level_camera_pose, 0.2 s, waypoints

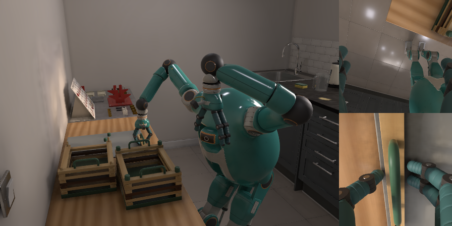R -180 727 1691, -3 100 -1, -97 -3 -26, 32, tips 0 -25 145, 12 24 146, -12 24 147. L 131 382 944, 0 100 0, -52 0 85, 126, tips 0 75 145, 12 -74 147, -12 -74 147. Base. Camera 1552, -1 31 95, 100 2 0
R455682673497600499403497474032t500500500i500500500m500500500 L533596486500600500448500585126t500500500i500500500m500500500 B500500500

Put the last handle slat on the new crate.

R455682673497600499403497474023t500505500i500495500m500495500
